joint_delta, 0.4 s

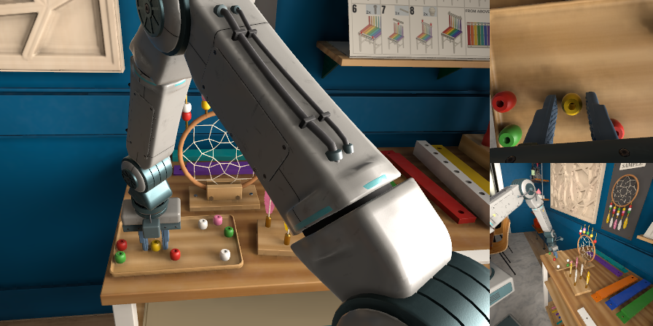R joints -6 52 -4 102 -14 14 43, 621 0 23, 22 -11 -97, -44 -90 0, 31. Torso joints 525. Base. Camera -22 242 590, 71 -52 -48, -56 -82 5

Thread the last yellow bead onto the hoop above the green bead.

R501493501503500504498479 B500500500
